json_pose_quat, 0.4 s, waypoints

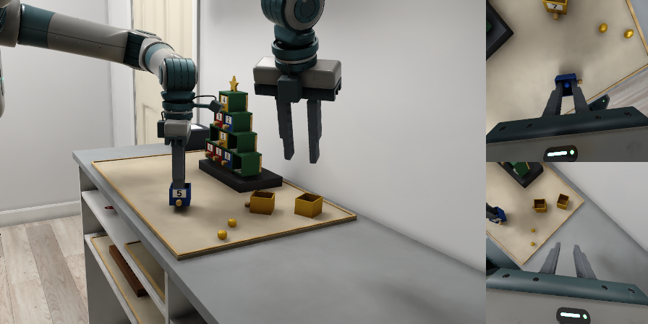R 562 -439 207, 31 22 -93, 58 -82 0, 34. L 465 -121 56, 0 0 -100, -47 -88 0, 23. Base. Camera 85 -1043 395, 49 83 -26, 86 -50 3
{"right": {"position": [0.562, -0.439, 0.207], "rotation": [0.058, -0.936, -0.296, -0.182], "gripper": 0.034}, "left": {"position": [0.465, -0.121, 0.056], "rotation": [0.001, -0.971, 0.241, -0.002], "gripper": 0.023}, "base": [0.000, 0.000, 0.000]}

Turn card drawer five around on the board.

{"left": {"position": [0.531, -0.061, 0.057], "rotation": [0.000, -0.784, 0.621, 0.000], "gripper": 0.025}}
